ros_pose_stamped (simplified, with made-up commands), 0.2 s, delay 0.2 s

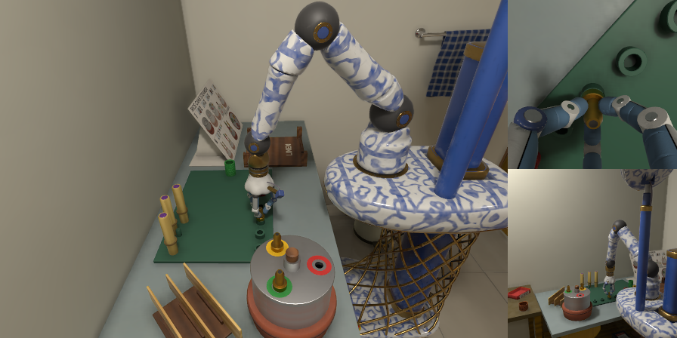R 436 55 64, 0 0 -100, 97 23 0, 16, tips 0 -14 147, 13 8 148, -15 9 147. Camera 396 782 692, 6 -84 -54, -100 -4 -5
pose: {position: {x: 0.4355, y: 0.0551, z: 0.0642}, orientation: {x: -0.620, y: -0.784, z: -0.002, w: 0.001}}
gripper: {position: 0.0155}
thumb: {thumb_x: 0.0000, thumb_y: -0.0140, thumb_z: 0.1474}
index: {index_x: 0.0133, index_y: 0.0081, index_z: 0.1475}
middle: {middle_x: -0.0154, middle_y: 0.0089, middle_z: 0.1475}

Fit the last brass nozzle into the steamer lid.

pose: {position: {x: 0.4374, y: 0.0544, z: 0.0683}, orientation: {x: -0.620, y: -0.784, z: -0.002, w: 0.001}}
gripper: {position: 0.0006}
thumb: {thumb_x: 0.0000, thumb_y: -0.0024, thumb_z: 0.1398}
index: {index_x: -0.0051, index_y: -0.0028, index_z: 0.1362}
middle: {middle_x: 0.0021, middle_y: -0.0014, middle_z: 0.1369}
